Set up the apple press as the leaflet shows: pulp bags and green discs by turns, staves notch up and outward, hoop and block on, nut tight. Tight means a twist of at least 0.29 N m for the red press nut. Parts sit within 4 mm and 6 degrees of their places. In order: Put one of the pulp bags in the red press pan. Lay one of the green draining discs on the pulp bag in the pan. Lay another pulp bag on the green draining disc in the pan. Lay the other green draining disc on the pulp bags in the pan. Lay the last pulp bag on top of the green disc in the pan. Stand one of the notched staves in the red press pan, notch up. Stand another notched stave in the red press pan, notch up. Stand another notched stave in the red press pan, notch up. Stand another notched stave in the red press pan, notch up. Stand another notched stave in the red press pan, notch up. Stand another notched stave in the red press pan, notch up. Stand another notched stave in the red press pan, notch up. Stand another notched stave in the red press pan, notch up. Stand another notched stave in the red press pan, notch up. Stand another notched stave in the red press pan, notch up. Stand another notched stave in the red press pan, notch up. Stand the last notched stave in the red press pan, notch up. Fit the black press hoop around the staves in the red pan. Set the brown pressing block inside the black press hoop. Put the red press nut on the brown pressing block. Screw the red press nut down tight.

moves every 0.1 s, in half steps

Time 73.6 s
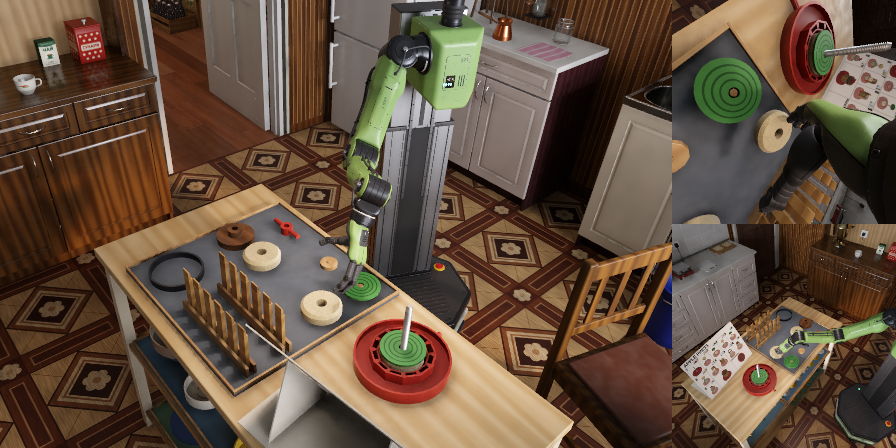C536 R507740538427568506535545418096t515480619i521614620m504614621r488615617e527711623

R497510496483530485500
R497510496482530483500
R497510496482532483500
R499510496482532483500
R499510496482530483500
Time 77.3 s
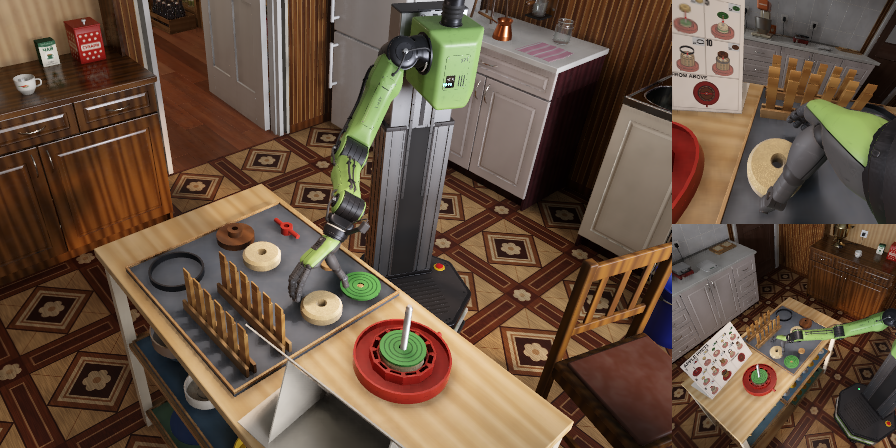C536 R502750525514592463410496456096t515480619i521614620m504614621r488615617e520711628

R502542498500494500500
R500538498500494500500
R500534500
R500524502500498500500
R500512502
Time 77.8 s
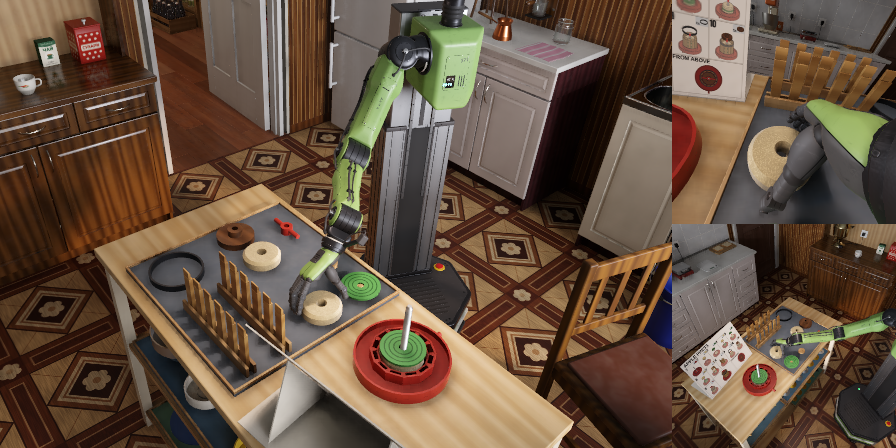C536 R502759524516592464412497453096t515480619i521614620m504614621r488615617e521713628

R500504500
R500500500500500500500
R500500500t500505503i500495503m500495503r500496503
Rt500512505i500488506m500487504r500488505
Rt500513505i500487505m500487504r500487504
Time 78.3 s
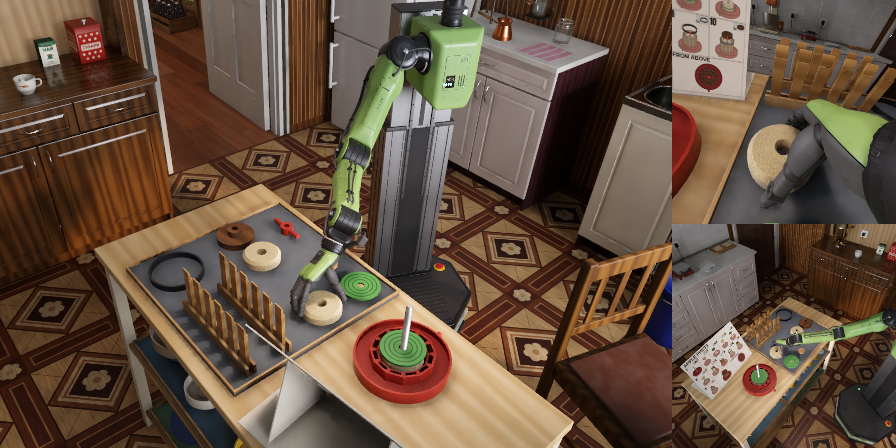C536 R502760524516592464412497452096t515487622i521607624m504606624r488607621e521713628

Rt500502501i500498501m500501500r500494502
Rt500505501i500498500m500502499r500499500
Rt500514503i499494502m500499500
R500498500t500519503i499490503m500495501
R500490500
